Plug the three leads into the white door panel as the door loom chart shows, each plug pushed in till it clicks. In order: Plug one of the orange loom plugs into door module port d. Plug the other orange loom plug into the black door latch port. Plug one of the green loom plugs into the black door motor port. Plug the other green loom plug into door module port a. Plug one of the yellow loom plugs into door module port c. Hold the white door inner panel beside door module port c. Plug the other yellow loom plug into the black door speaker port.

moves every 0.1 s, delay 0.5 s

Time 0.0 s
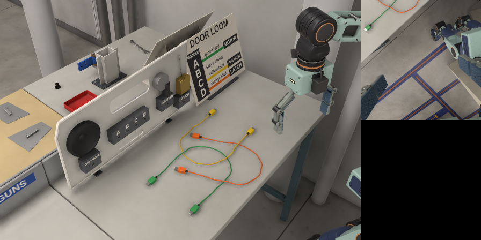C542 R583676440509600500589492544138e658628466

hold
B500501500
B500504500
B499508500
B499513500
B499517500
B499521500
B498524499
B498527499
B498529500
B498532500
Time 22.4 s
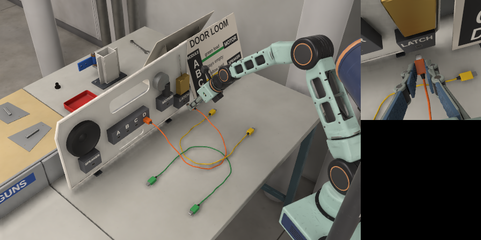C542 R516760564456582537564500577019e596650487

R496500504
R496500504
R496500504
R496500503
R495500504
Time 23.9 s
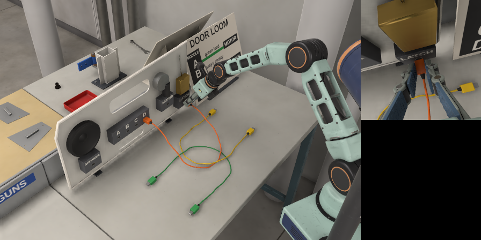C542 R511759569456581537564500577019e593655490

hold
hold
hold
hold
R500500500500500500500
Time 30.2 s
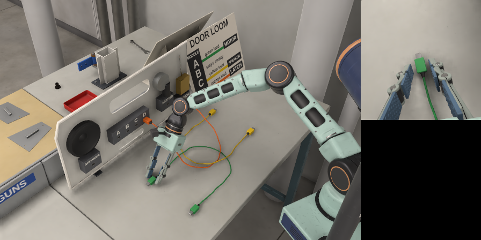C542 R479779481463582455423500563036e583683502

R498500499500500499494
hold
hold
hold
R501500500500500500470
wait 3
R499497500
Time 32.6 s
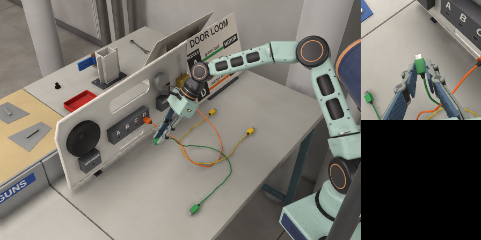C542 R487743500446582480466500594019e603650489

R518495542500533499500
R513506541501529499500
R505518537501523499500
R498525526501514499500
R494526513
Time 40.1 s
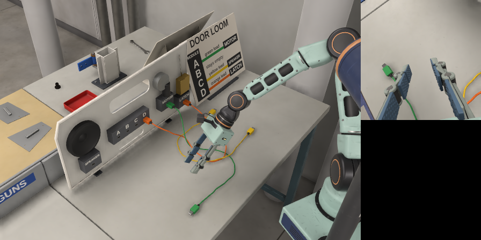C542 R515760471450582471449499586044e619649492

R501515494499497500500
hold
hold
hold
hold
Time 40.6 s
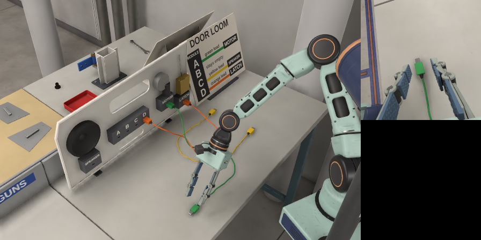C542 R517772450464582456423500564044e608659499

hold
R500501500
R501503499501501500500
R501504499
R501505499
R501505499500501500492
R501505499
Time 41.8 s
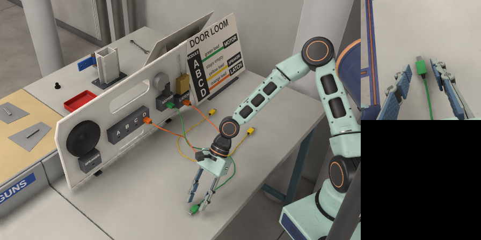C542 R518776449463582456423500564036e606660499

R500504500
R500503500
R500503500
R500503500
R500503500
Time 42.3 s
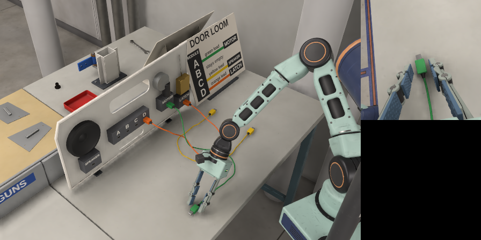C542 R518778449463582456423500564036e605661500

R500500500
hold
hold
hold
hold
hold
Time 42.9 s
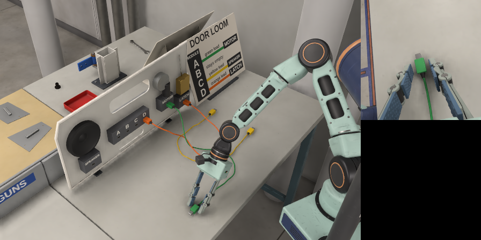C542 R518779449463582456423500564036e605662500

hold
R500499500500500501490
R500499500500500501490
R500500500500500500465
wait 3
R500498500
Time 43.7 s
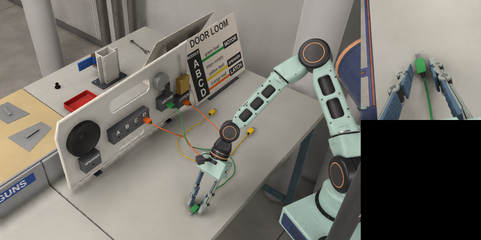C542 R518779449463582456423499564027e605662500

R498485501500502500500
R495472503500505500500
R485466510500513500500
R474466517500521500500
R466473521499527500500
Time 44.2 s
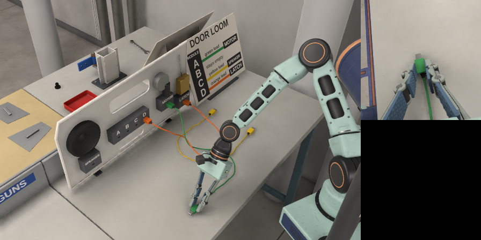C542 R518779449463582456423500564019e605662500

R464482522499530500500
R463487524500532500500
R463487524501532500500
R467487522501529500500
R470488520501526500500
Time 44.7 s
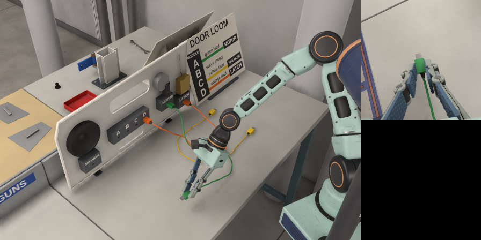C542 R508763456452582469445500584019e607648489

R473490519501524500500
R473490519501524500500e470495451
R474490519501524500500e471500453
R472489521501526499500e468505453
R469489523501528499500e465512453
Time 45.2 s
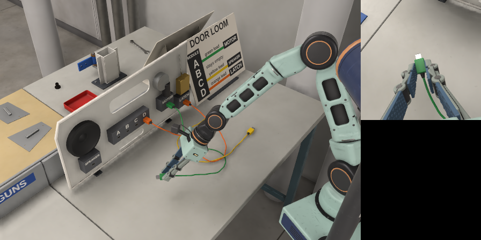C542 R489756468443582498497501600019e591637464

R466489525502527499500e463519460
R464490528502523500500e463525472
R467493527502517500500e468525487
R473498523501509500500e476522500
R483500516e486514504
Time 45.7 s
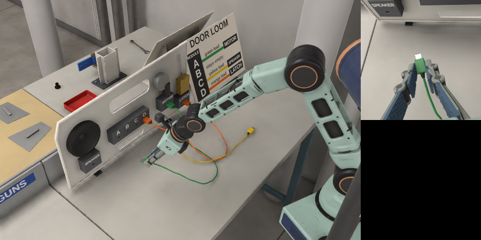C542 R473750479449583523542501591019e575638441

R493500507501500501500e495505503
hold
R501500500
hold
hold
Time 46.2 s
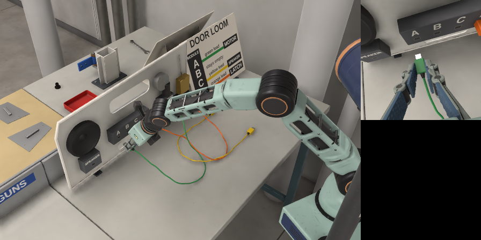C542 R458746490457583536564500577019e561649435

hold
R499499502
R498498504
R497498505
R497498505
R498498504
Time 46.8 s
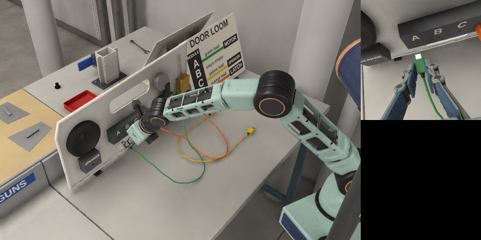C542 R457746491456582537564500577019e561649435

R497498504
R496498505
R496499505
R497500504
R496500504
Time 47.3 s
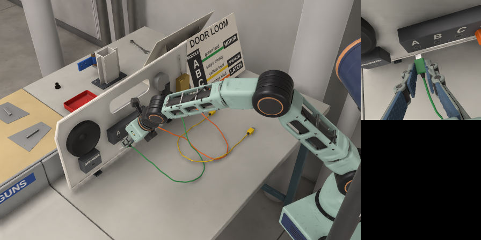C542 R456745493456582537564500577019e560650437

R495500504
R495500503
R496500503
R495500505
R494500506
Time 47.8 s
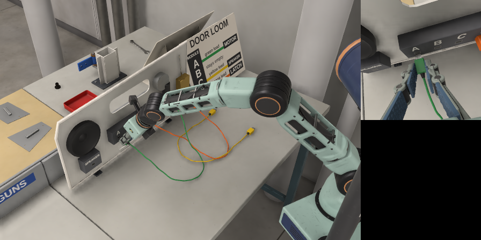C542 R454745495456582537564500577019e559652439

R494500506
R493501506
R491501508
R490501509
R491501508
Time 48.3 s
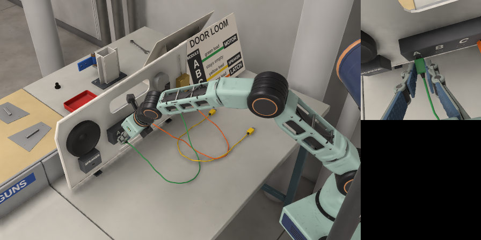C542 R452745497456582536564500577019e558654440

R499501501500500501500
R499501501501500501500
hold
hold
hold
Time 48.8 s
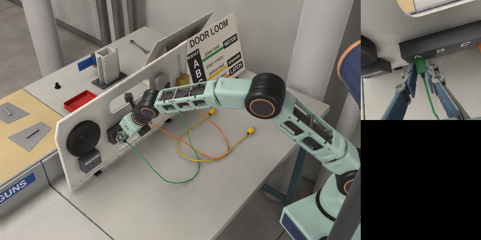C542 R451745497457583536564499577019e556656441

hold
hold
hold
R500500500500500500500
hold
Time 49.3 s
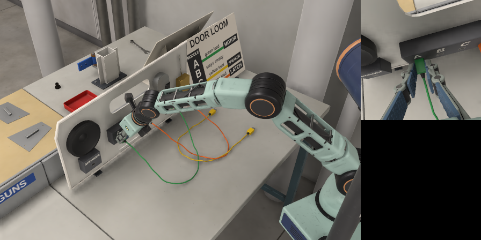C542 R451745497457583536564499577019e557655441

hold
hold
R500501500500500500510
R500501500500500500509
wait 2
R501497499
R507486494501500501500
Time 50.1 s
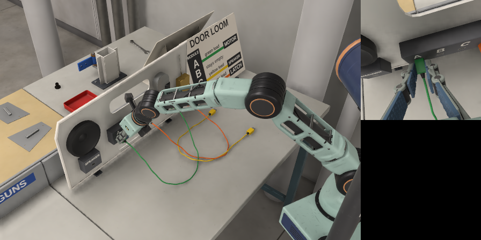C542 R451745497457583536564499577019e557655441

R516474488501502501500
R528467481500507500500
R537472483500513499516
R544485503500520499500
R547498526499524499500
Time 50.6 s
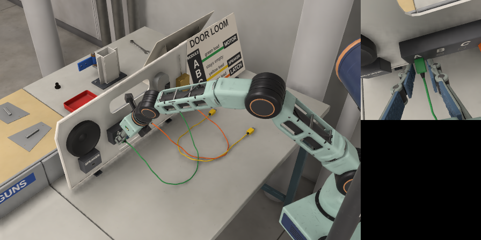C542 R452744497457583536564499577028e558653439

R547507542499524499500
R545509546499523499500
R544509546499523499500
R543509546500523499500
R544510546500523499500
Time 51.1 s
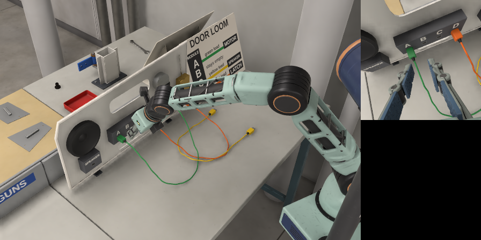C542 R470732494465582545579500561044e569642429

R543510545499523499500
R544509546499523499500
R543509545500522499500
R542509544500522500500
R542509545499522500500
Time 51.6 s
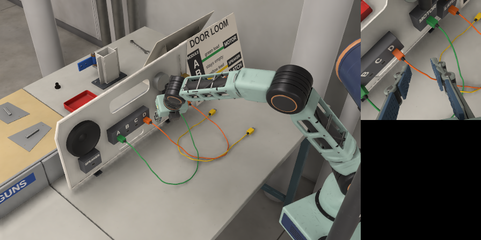C542 R493736518487583554597500522044e566644432

R543509546499522500500
R543510545500522500500
R542511544500522500500
R538515543500521500500
R525530538500516500500
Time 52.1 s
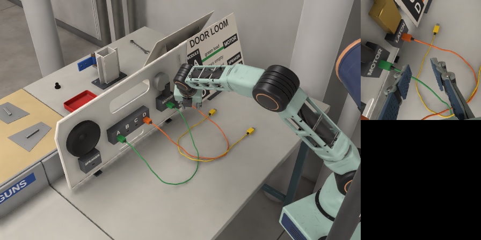C542 R516741543511584553598500480044e561651445

R511544531500510500500
R498549521500505500500
R491545513
R489536508501499501500
R491526505
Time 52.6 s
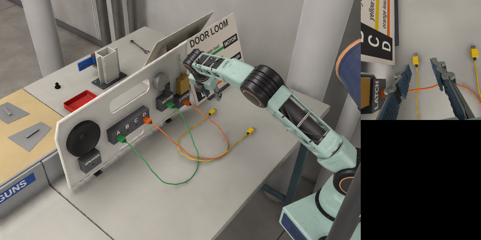C542 R538748567531585543582499443044e557667466

R496513502
hold
hold
hold
hold
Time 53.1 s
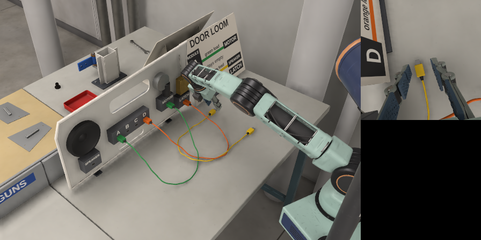C542 R536771576534585541578499437044e554685476

hold
R500501501
R501503502
R501505502500499500500
R501505501500498500492
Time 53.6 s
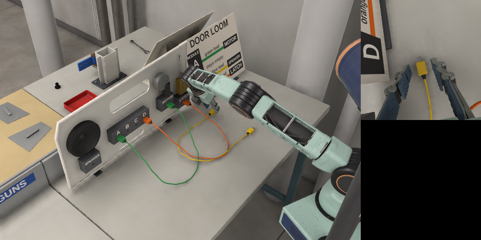C542 R535773577533585541578500438044e554685476

R501505501
R500505501
R500505501
R500505500
R500505500
R500505500
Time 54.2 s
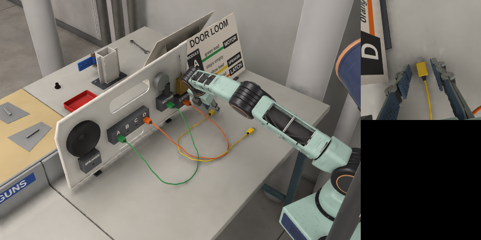C542 R536775577532585542579500439036e554686476

R500504500
R500503500
R500504500
R500500500
hold
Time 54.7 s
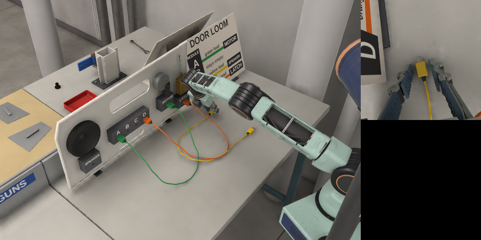C542 R536778578532585542579499439036e553688477

hold
hold
hold
hold
hold
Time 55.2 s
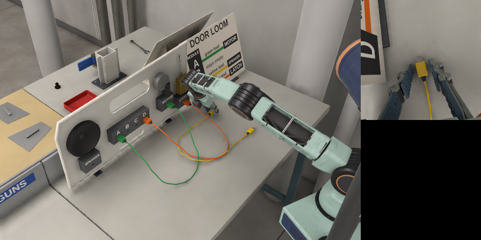C542 R536778578532585542579500439036e553688477

R500500500500500500464
hold
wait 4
R500497500
R500485500
R500469500
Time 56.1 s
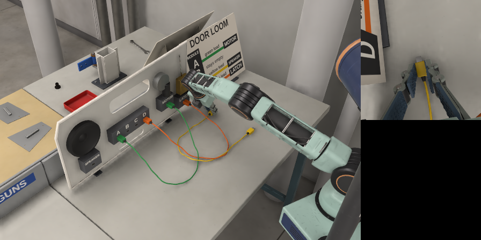C542 R536778578532585542579500439019e553688477

R500454500
R500445500
R499440499500499500500
R496441496500497499500
R484452482500489499500
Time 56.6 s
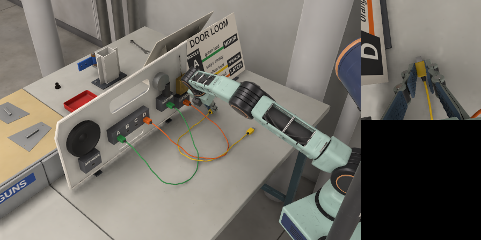C542 R536771578532585542580500440019e554684476

R472469467500480499500
R463484457500474500500
R459495453500472500500
R458501452499471500500
R458501451499470500500
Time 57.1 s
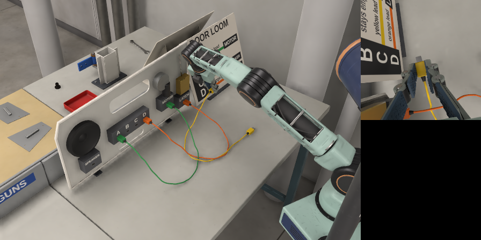C542 R533742574528585544584500446019e559668470

R458501451499470500500
R459501452499471500500
R458501452499471500500
R458501451499470501500
R459501451499470501500
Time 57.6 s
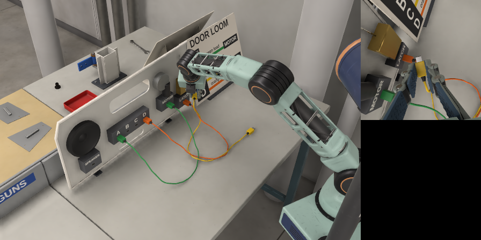C542 R512738549503585553600500496019e564650449

R459501452499471501500
R460504458499473500500
R463509466499477500500
R469514482499484501500
R479517498499492501500
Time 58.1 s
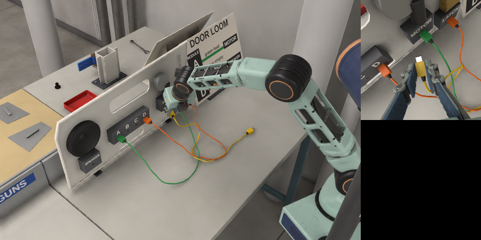C542 R489739522474585546587499549019e571642442

R490512504
R497504503
hold
hold
hold
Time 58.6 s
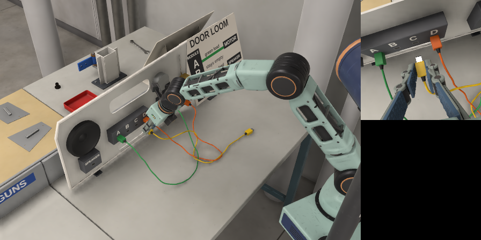C542 R473743508460585535565499576019e570643446

hold
hold
R499500502
R497499504
R497499505
R497499505
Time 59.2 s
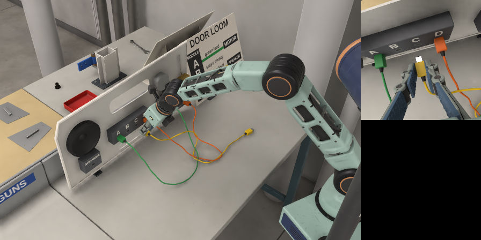C542 R471745509460585534564500577019e568645448

R497499505
R497499505
R496499504
R496500504
R496500504501500500500
R496500504
